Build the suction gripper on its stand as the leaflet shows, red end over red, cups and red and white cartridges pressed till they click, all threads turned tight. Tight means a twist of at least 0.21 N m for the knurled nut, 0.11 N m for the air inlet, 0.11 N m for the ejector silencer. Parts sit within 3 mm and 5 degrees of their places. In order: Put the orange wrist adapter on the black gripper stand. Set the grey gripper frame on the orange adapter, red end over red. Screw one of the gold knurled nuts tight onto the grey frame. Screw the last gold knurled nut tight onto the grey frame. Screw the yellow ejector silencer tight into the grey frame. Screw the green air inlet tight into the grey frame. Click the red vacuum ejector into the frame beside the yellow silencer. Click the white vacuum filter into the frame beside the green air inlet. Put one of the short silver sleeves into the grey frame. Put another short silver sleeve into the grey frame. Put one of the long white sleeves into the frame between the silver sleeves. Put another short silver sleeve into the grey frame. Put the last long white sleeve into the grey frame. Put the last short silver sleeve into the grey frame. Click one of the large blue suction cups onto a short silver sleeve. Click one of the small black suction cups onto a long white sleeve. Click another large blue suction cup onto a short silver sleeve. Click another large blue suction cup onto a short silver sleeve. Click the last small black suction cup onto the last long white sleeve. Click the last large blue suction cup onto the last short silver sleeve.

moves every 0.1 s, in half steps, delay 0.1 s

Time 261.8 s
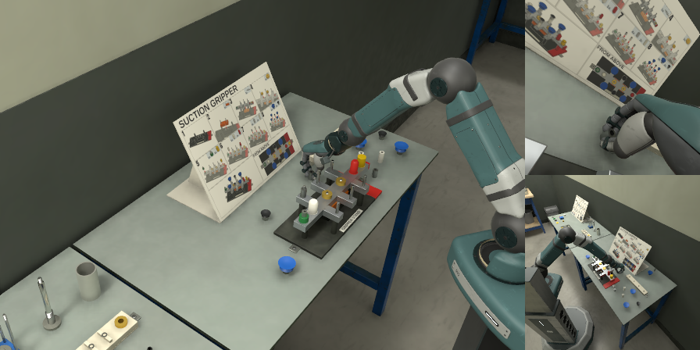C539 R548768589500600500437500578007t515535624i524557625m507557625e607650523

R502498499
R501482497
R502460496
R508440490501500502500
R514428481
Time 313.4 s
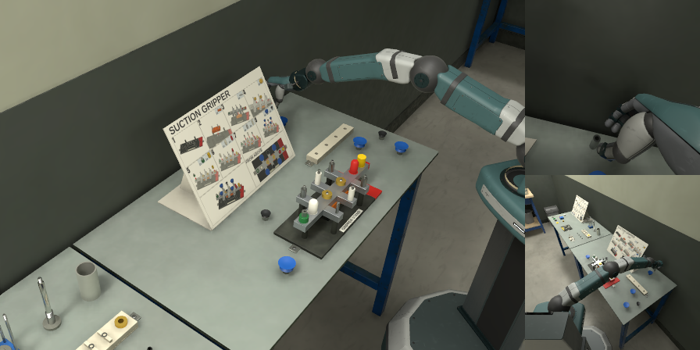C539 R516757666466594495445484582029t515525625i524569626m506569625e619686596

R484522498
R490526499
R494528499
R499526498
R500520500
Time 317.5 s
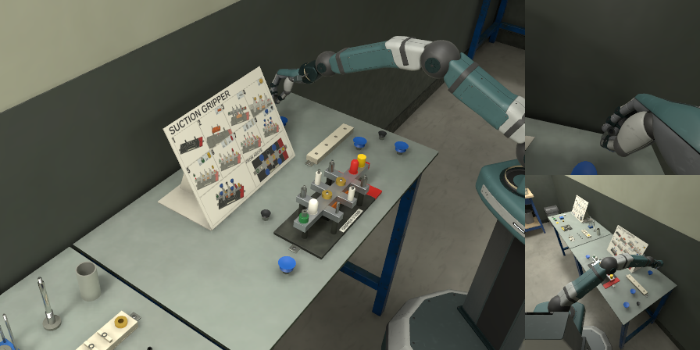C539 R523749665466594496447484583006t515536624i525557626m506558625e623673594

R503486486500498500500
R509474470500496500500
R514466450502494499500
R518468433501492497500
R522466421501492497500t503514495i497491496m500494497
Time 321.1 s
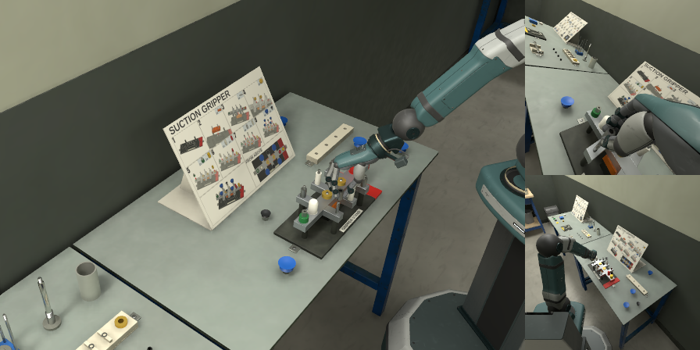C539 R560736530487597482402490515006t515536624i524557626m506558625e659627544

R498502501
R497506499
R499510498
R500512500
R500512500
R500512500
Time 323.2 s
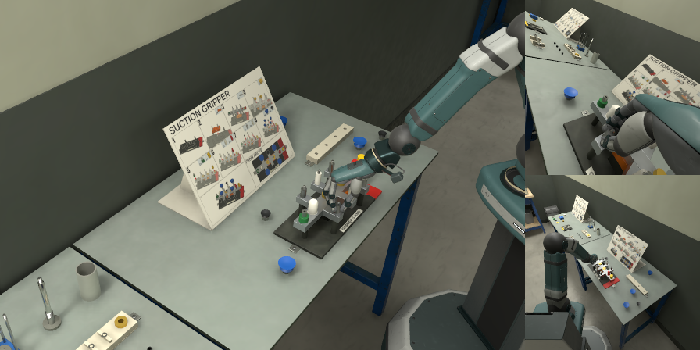C539 R559747530487597481402490515006t515536624i524556626m506558625e650630543

hold
hold
hold
Rt503512496i498493497m500495498
R500500500t501504499i499498499m500498499
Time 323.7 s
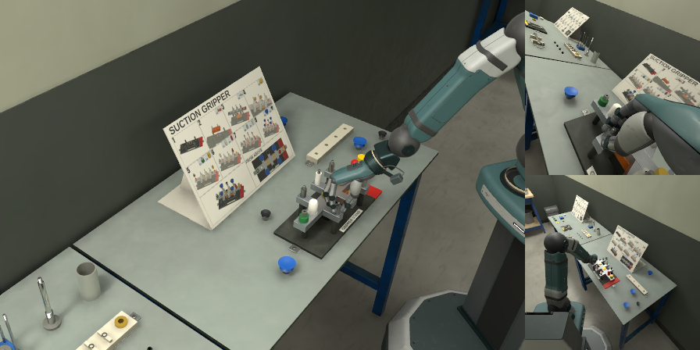C539 R559748530487597481402490515006t514536624i524555626m506558626e649631543

Rt500499500i500501500m500501500
Rt500497500i500503500m500503500
Rt500495500i500505500m500505500
Rt501488499i500515499m500513499
Rt501490500i499512500m500510500
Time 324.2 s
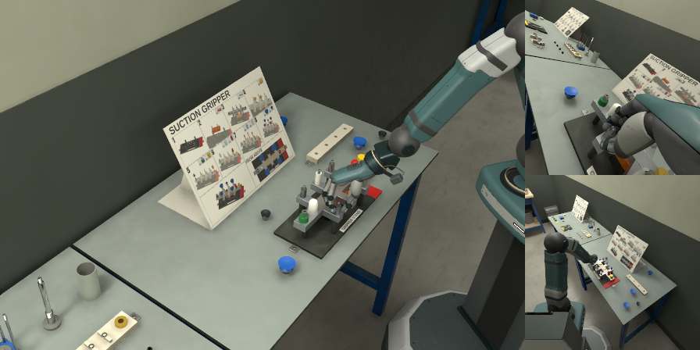C539 R559748530487597482402490515014t514532625i524560626m506562626e649631543

Rt501494500i499507500m500505500
hold
Ri500499500
R500498500
hold
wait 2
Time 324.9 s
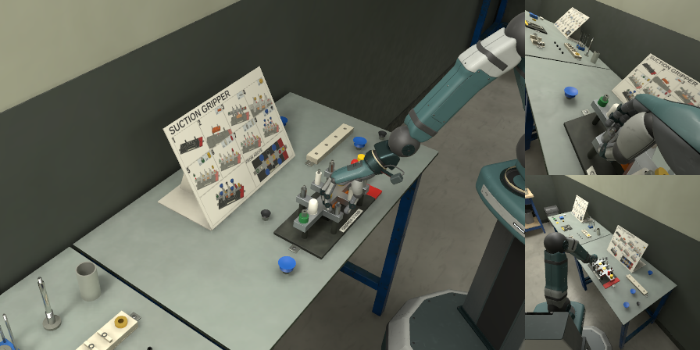C539 R560748530487597482402490515030t515524625i524569626m506569625e650631543

R500480500t500489500i500511500m500512500
R499458498t500480500i500520500m500520500
R498442497502498499500
R489436488502496499500
R465462466505488497500
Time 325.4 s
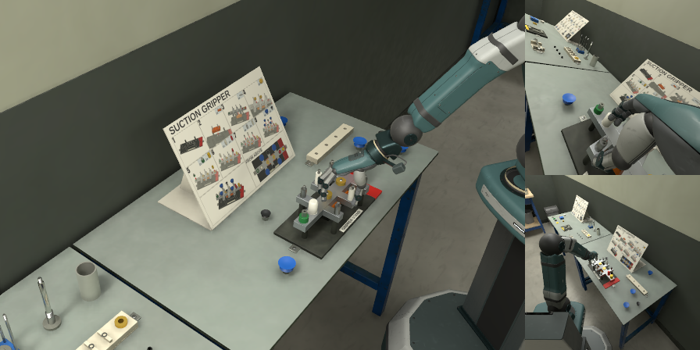C539 R559738529487598482402490514066t515507625i524587626m506587626e655628543

R445496443511478495500
R434522433513476494500
R434532431511476495500
R434536431511476498500
R434536431511476498500
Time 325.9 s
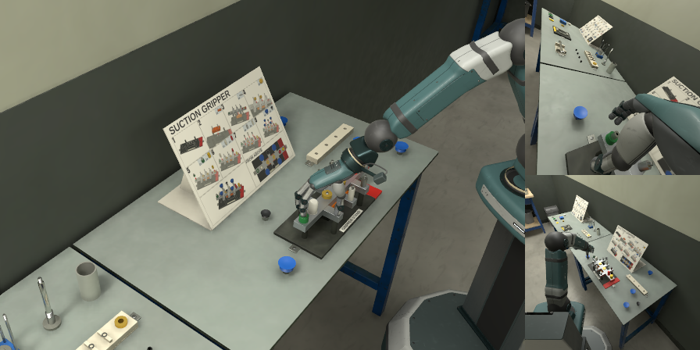C539 R544740514495599490400495494070t515504625i524589626m506589625e645633539

R437536431511478498500
R442534435509480496500
R451534448508484497500
R463532460504488499500
R478526474503492501500
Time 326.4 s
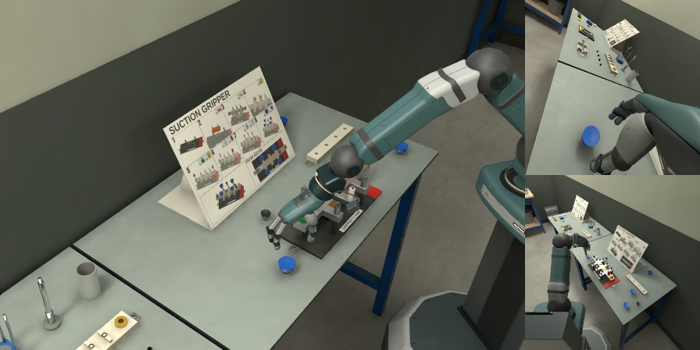C539 R528749499500600499403500475070t515504625i524589626m506589625e627647530

R488520486501496502500
R496512493501498502500
hold
hold
hold
R501512502t501505500i500496500m500495500
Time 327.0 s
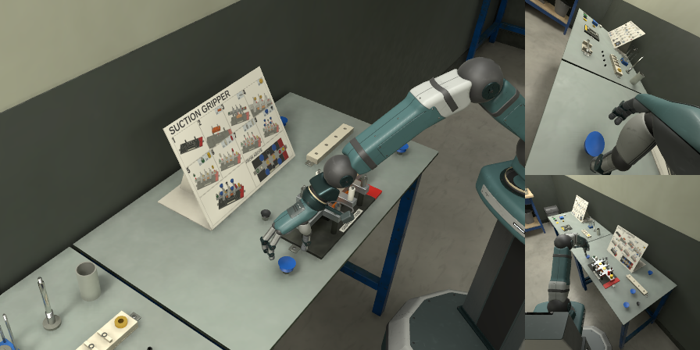C539 R526753496500600500404500472070t515504625i524589626m506589625e623652528

R501526502
R501536502i500496500m500495500
R501538502t500504500i500496500m500495500
R500532500t500504500i500495500m500495500
R500526500t500504500m500495500
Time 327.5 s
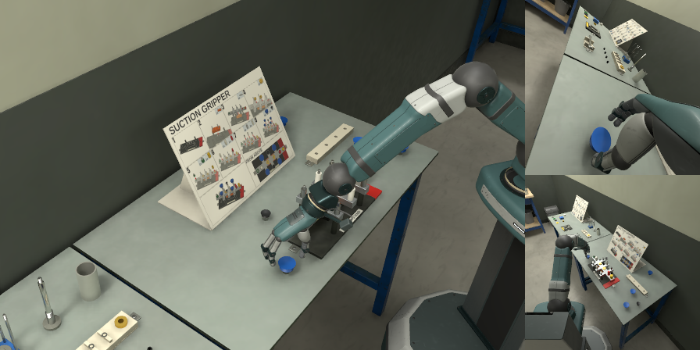C539 R526760496500600500404500472060t515509625i524584626m506583625e621654527

R500516500t500504500i500495500m500495500
R501510502t500504500i500495500m500495500
Rt500504500i500495500m500495500
R500502500t500504500i500495500m500495500
Rt500504500i500495500m500495500
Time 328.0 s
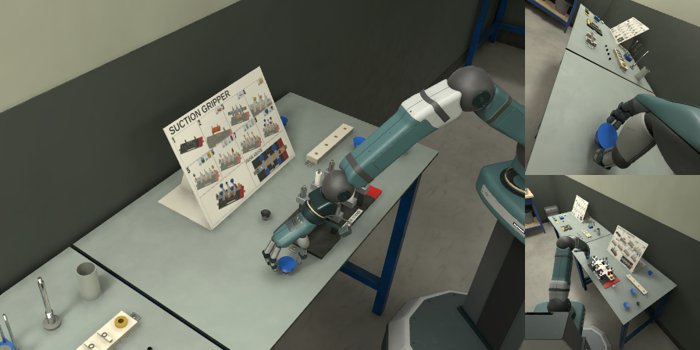C539 R526764496500600500404500472046t516515625i524577626m506575625e619657527

Rt500504500i500495500m500495500
Rt500504500i500494500m500495500
Rt499501500i500494500m500495500
Rt500504499i500498499m500498499
Rt501512498i499496499m500496498
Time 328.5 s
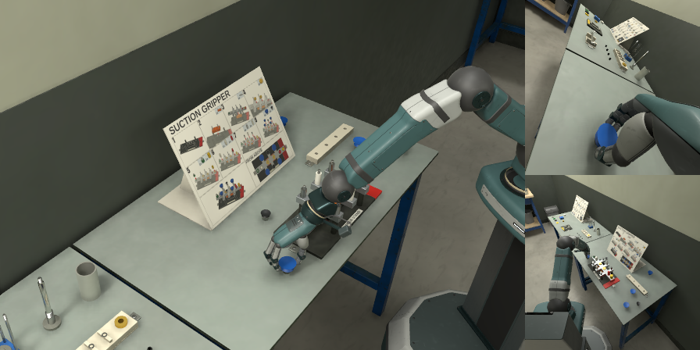C539 R526764496500600500404500472037t515518625i524570626m506569626e619657527

Rt502521496i499493498m500493497
Rt502523495i499491498m500491497
R500496500i499489497m500489496
R500482500t501521495i499488497
R502464503
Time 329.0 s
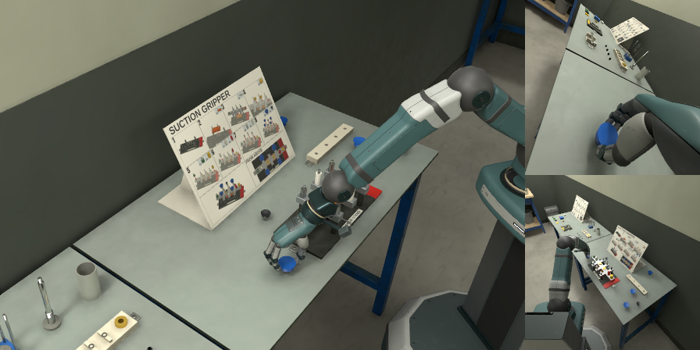C539 R526764496500600500404500472034t516521624i524570625m506569625e619656527

R505444511500502500500
R504432521500504500500
R507426536500506500500
R511426548500508500500
R514428560500510500500
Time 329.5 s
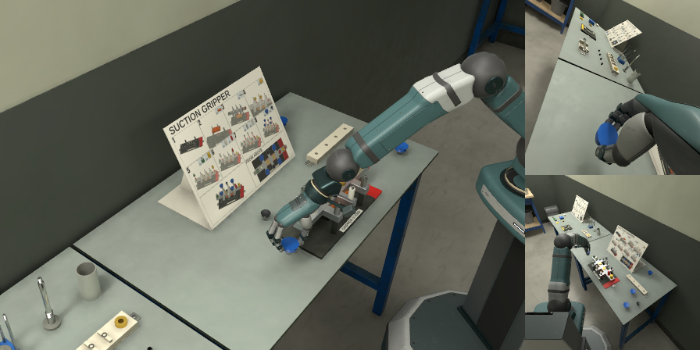C539 R527749501499600500403499475034t516521624i525569625m507569625e626648531

R516434567500512500500
R516442574500514500500
R517450580500514500500
R518458584500514500500
R518466589501516497500
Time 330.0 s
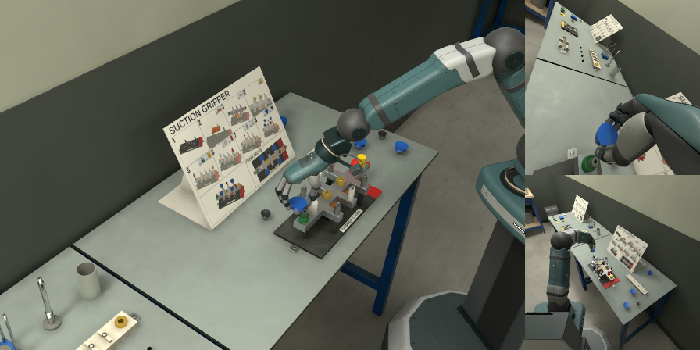C539 R532732519499600499401498486034t516521624i525569625m507569625e637638539

R518480589501516497500
R518496584500516500500
R514508572500514500500
R512518557500510500500
R507522536500506500500
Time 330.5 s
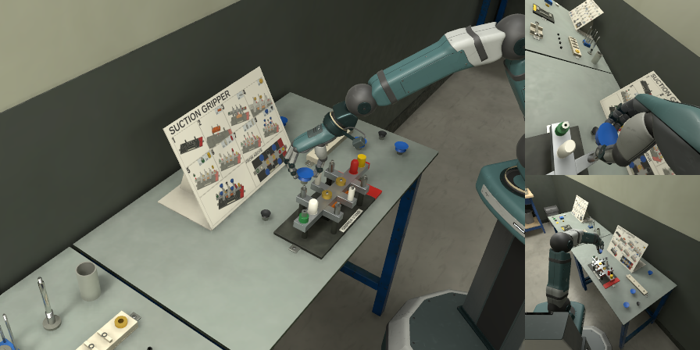C539 R537728541499600499400499501034t516521624i525569625m507569625e644634545

R502520518
R502514506
R499506503500500500500
hold
hold
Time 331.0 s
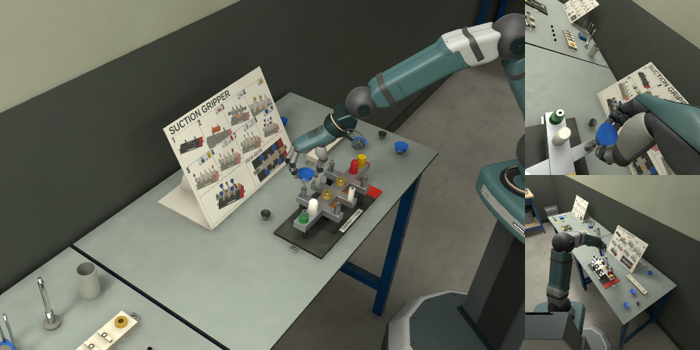C539 R538732545499600499400499504034t516521624i525569625m507569625e643634547

R501504502t503521495
R501510502
R501512502
R500512500
R500510500
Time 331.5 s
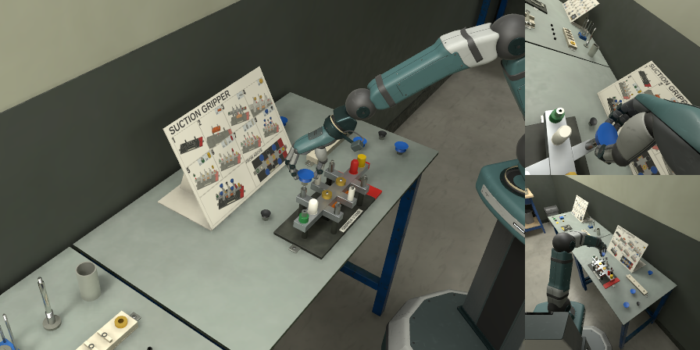C539 R538734546499600499400499504034t517520624i525569625m506568625e642634547

R500508500
R500508500
R500506500
R500504500
hold
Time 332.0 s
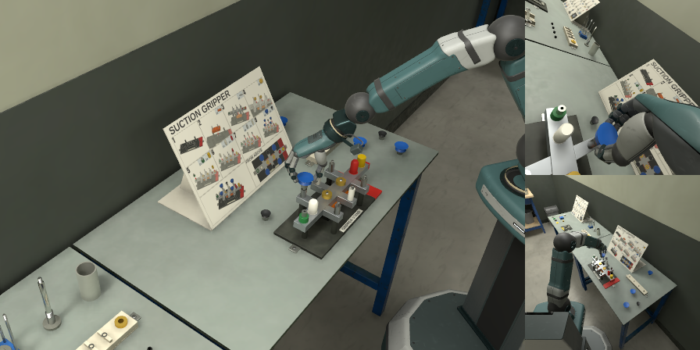C539 R538736546499600499400499504033t517520624i525569625m506568625e641635547

hold
Rt500522494m500490497
hold
R500500500t500515497i498492498m500493498
R500504500t501504500i499498500m500498500
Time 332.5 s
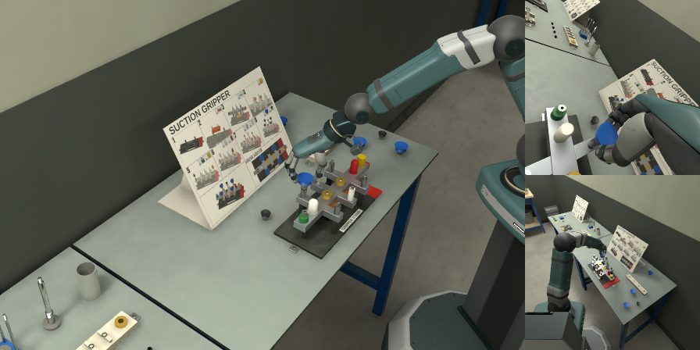C539 R538736546499600499400499504033t516521624i525570625m507569625e641635547

R500506500t501498500i500501500m500501500
R500504500t501497500i501503500m500503500
R500500500t500495500i500506500m500506500
R500490500t499493500i500509500m499511500
R500482500t499496500i499507500m500508500
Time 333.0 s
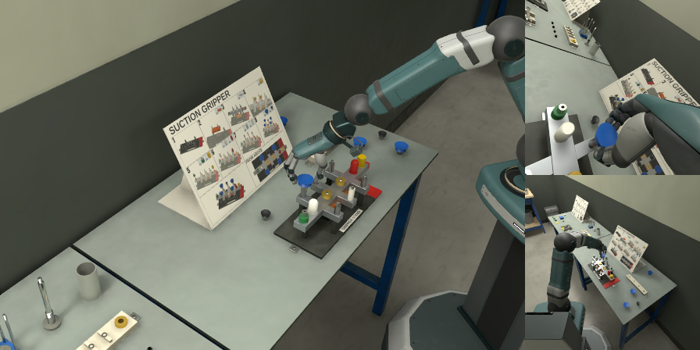C539 R538737546499600499400499504043t517516624i525574625m507573625e640635547

R500480500t499499500
R503480501501500497500
R516482499501500490500
R529488497499498481500t499501500
R534496497500498478500
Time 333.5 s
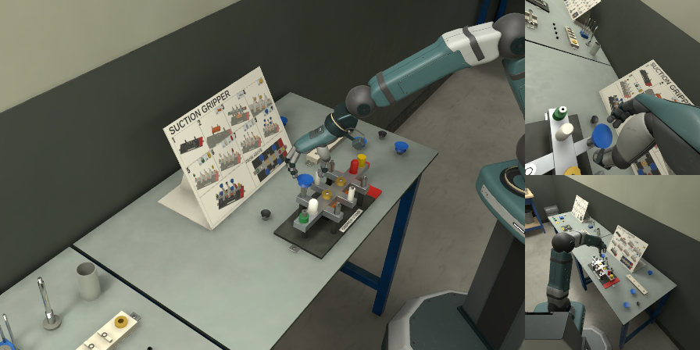C539 R540732546504600499400504503051t516514624i524580625m507580625e643634547

R528502498501498480500
R514510500
R504518499499500496500
R500522500
R502528499
